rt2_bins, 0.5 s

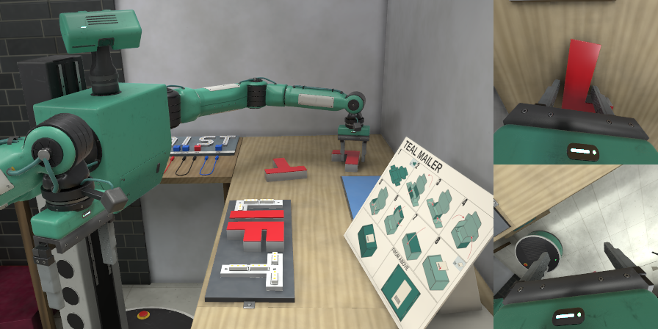R 405 -562 223, 0 0 -100, 0 -100 0, 110. L 623 637 26, 0 0 -100, -100 -8 0, 63. Base. Camera 862 -1034 606, -35 87 -34, 93 35 -4

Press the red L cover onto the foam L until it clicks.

0 128 128 128 128 128 128 0 128 128 127 128 128 128 203 128 128 128
